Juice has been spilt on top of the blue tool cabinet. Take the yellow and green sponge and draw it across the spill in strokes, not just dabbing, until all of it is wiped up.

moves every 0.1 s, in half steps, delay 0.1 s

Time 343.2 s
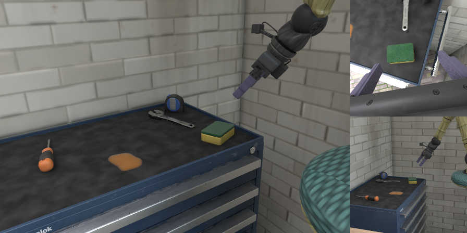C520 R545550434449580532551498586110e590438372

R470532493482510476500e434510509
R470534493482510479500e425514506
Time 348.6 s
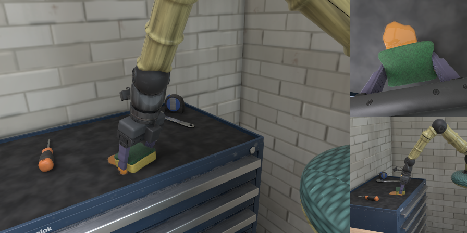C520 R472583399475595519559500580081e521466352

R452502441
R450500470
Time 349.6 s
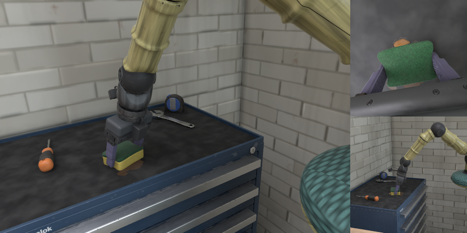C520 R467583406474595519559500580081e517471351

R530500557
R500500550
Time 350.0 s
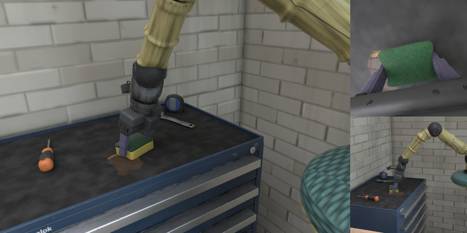C520 R470583417474595519559500580081e519472361

R451500474501500502500
R452500448
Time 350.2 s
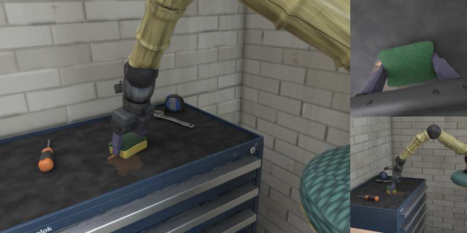C520 R465583417474595519559500580081e516475360

R451500437
R451502434
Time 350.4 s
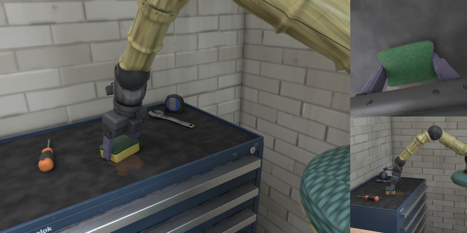C520 R460583412474595519560500580081e514476356

R454500437
R461492444
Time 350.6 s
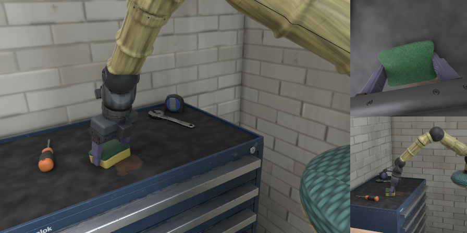C520 R455583405474595519560500580081e512478350

R471484457
R488468477
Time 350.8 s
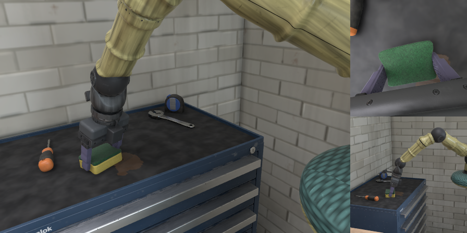C520 R451582399474595519560500580081e511479345

R502458493
R506470498
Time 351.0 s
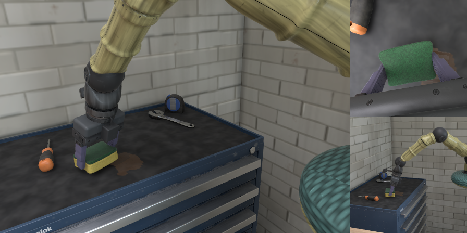C520 R450578397474595519560500580081e511478342

R503488500
hold
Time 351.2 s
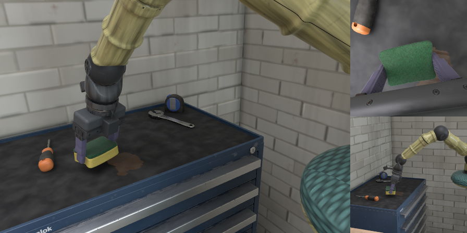C520 R451576397474594519560500580081e512476341

hold
R523498511
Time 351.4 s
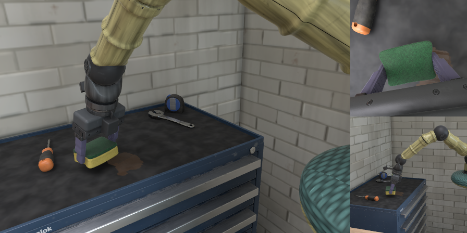C520 R450576397474595519560500580081e513476341

R549496523
R573494535499500498500
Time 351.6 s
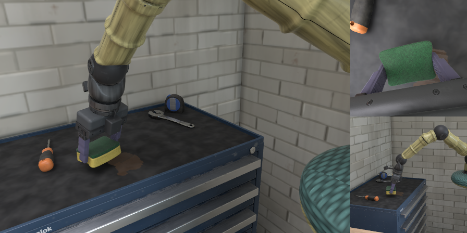C520 R454576399474595519559500580081e513475341

R589492539
R594494543499500498500
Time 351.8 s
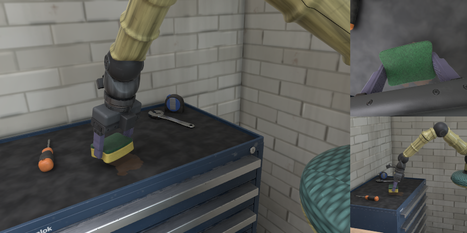C520 R462575403474595519559500580081e516471345

R596496543499500498500
R596498543
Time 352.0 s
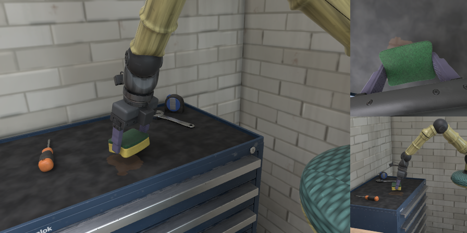C520 R472574407475595519559500581081e521466350

R596500543499500498500e555464564
R596500543
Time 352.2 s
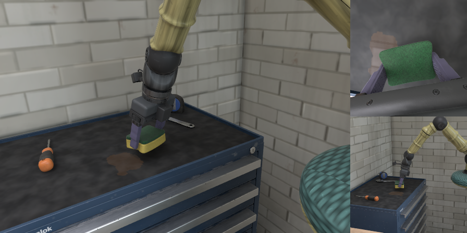C520 R482574412475595519559500581081e526461356

R595500544499500498500
R595500544
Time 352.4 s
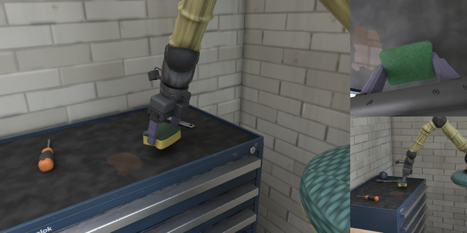C520 R492574417475595518559500581081e533458363

R596500543499500498500
R596500543
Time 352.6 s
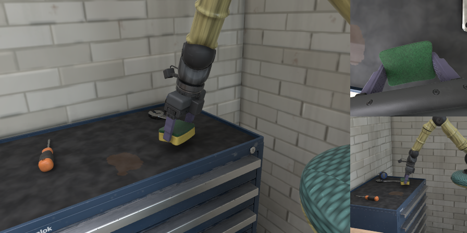C520 R502574422476595518559500581081e539455370

R595500542499502498500
R587502537
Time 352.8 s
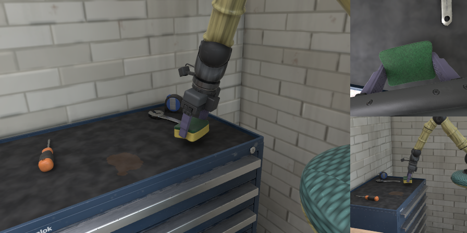C520 R513574426476595518559500581081e546453375

R575504534499500498500
R559514526
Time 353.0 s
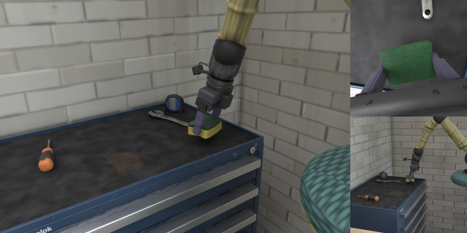C520 R522574430476596518560500580081e552452380

R541526519
R523532511
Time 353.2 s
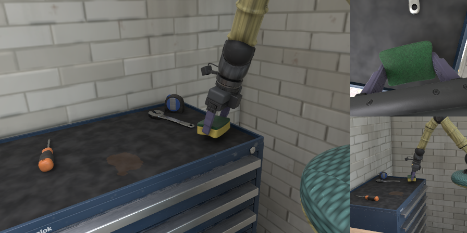C520 R527576433477596517559500580081e556453384

R511530504
R503518500
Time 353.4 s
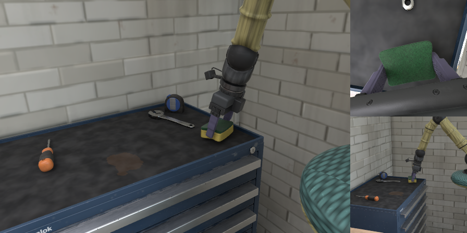C520 R529580434477596517559500580081e559454389

R500506500
hold
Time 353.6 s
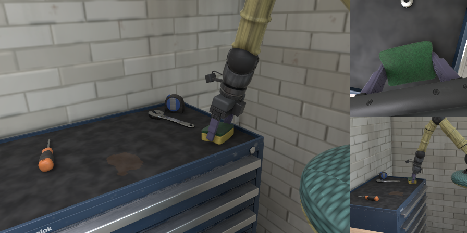C520 R529581434477596517559500580081e560456391

hold
R502500499500500500529
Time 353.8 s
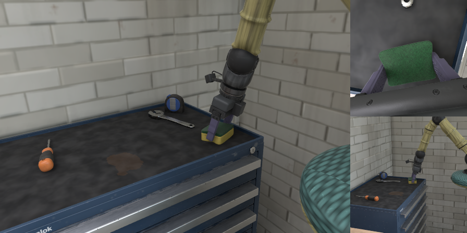C520 R529581434477596517559500580081e560456391

hold
hold
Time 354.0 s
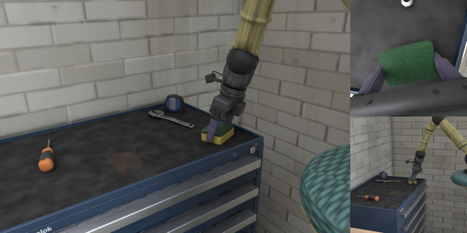C520 R530582434477596517559500580097e560456391

hold
R500496500
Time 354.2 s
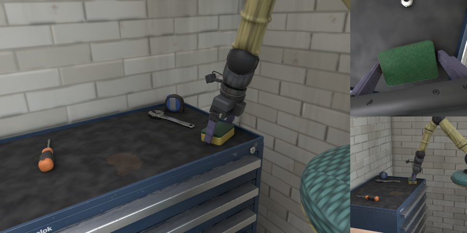C520 R530582434477596517559500580110e560456391

R506476495
R512450489
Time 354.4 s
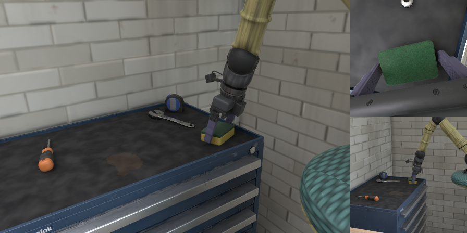C520 R530581434477596517559500580110e560456391

R520426480
R525412474
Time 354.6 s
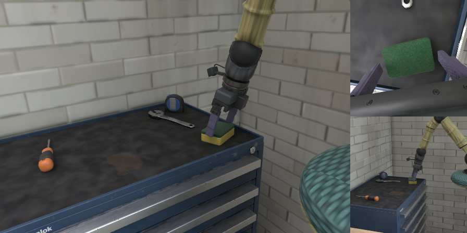C520 R531574432477596517559500580110e560452386

R529410469
R531414467
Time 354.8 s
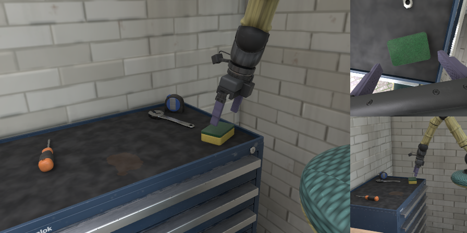C520 R534565429476596517559500581110e562446378

R526432471
R519454479
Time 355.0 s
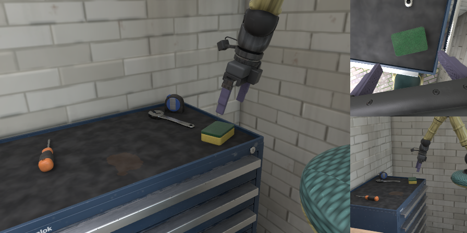C520 R537556426476596518559500580110e565441369

R512478489
R503492498
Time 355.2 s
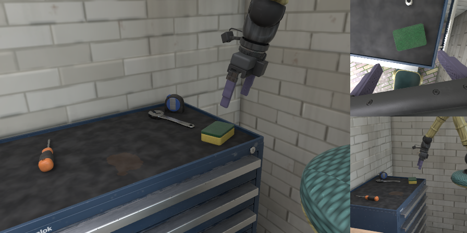C520 R539552424477596517559500580110e568438363

hold
hold
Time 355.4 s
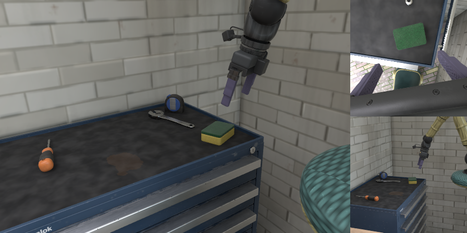C520 R539551424477596517559500581110e569438362

hold
hold
